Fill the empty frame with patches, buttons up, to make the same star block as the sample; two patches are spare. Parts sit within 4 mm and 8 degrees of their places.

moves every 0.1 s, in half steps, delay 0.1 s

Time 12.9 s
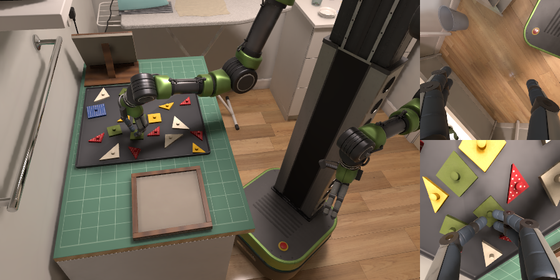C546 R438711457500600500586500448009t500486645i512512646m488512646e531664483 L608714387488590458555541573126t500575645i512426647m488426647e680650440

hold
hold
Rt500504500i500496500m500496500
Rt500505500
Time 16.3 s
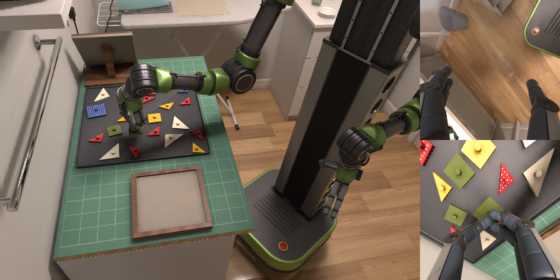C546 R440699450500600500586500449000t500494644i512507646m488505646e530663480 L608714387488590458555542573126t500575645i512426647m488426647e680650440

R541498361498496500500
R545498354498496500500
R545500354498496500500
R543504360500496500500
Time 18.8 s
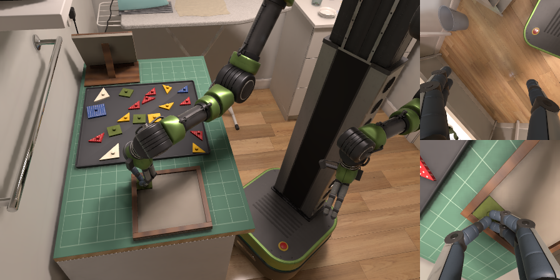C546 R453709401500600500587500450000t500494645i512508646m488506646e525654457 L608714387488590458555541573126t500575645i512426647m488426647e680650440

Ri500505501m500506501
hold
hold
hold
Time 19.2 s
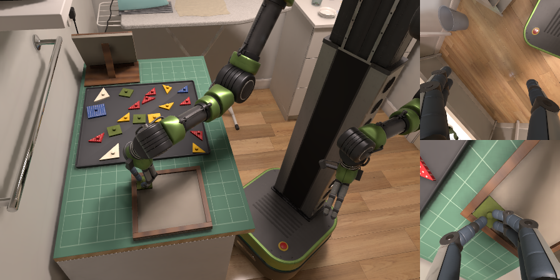C546 R453709401500600500587500450010t500486646i512513647m488513647e525654457 L608714387488590458555541573126t500575645i512426647m488426647e680650440

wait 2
R502486502
R501474504
R504462511
R508458522500502500500
R516458546500506500500
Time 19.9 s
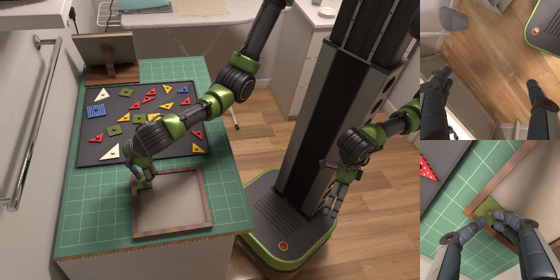C546 R454705401500600500587500450010t500486646i512513647m488513647e526654458 L608714387488590458555541573126t500575645i512426647m488426647e680650440

R523462572500508500500
R533470604500512500500
R540480630500516500500
R547490648500520498500
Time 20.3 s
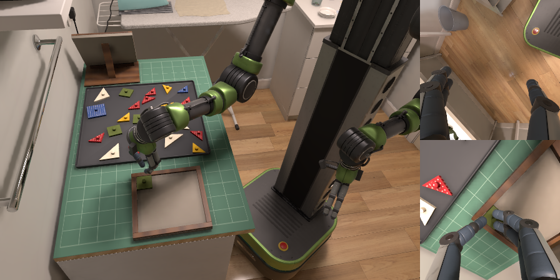C546 R457700413499600500584500446010t500486646i512513647m488513647e532660467 L608714387488590458555541573126t500575645i512426647m488426647e680650440

R550496654500522498500
R549508656500524498500
R549518656502526500500
R550528654502528500500
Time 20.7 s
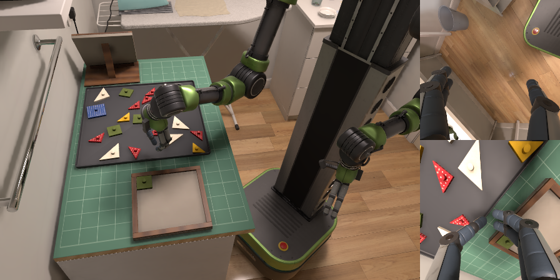C546 R464700437500600499577500436010t500486646i512513647m488513647e543666482 L608714387488590458555541573126t500575645i512426647m488426647e680650440

R549532648502530500500
R543532635502530500500
R538528617502528498500
R531524594502522498500
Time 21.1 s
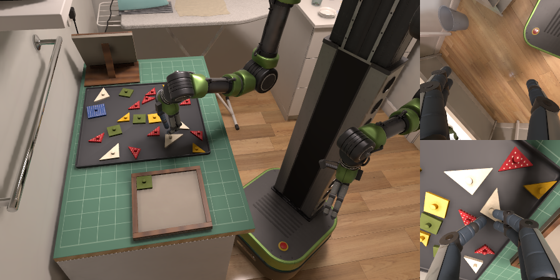C546 R472705460500600500566500425010t500486646i512513647m488513647e555669494 L608714387488590458555542573126t500575645i512426647m488426647e680650440

R523520570500518500500
R516516546500512500500
R509510528
hold
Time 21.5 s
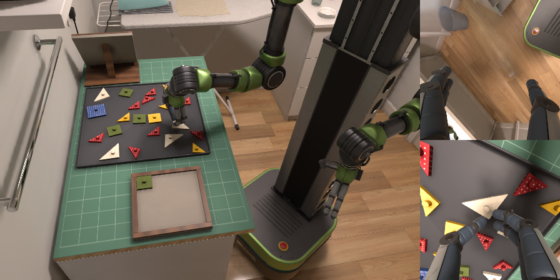C546 R475708471500600499558500419010t500486646i512513647m488513647e560669497 L608714387488590458555542573126t500575645i512426647m488426647e680650440

R501502506502502500500
hold
hold
R502500500
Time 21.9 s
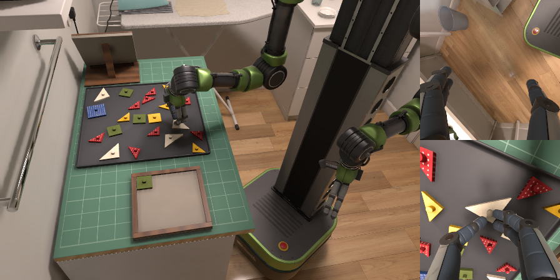C546 R475708472500600500558500418010t500486646i512513647m488513647e560669497 L608714387488590458555542573126t500575645i512426647m488426647e680650440

hold
R502504500
R502510500
R502516500
R502516500
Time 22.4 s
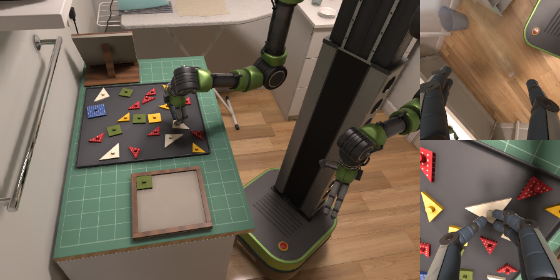C546 R476709472500600500557500418010t500486646i512513647m488513647e561669497 L608714387488590458555542573126t500575645i512426647m488426647e680650440

R502512500
R500508500
hold
hold
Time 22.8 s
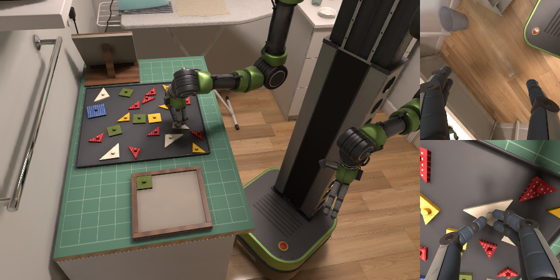C546 R476711472500600500557500418010t500486646i512513647m488513647e561669497 L608714387488590458555542573126t500575645i512426647m488426647e680650440

Rt500505500i500494500m500495500
hold
Rt500506500i500494500m500495500
Rt500501500i500499500m500494500
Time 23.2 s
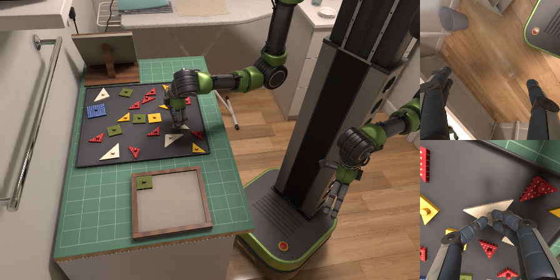C546 R476711472500600500557500418003t500489646i512510647m488509647e561669497 L608714387488590458555542573126t500575645i512426647m488426647e680650440

Rt500503498i500496498m500498499
Rt500505497i500495497m500498498
hold
Rt500505499i500495499m500498500
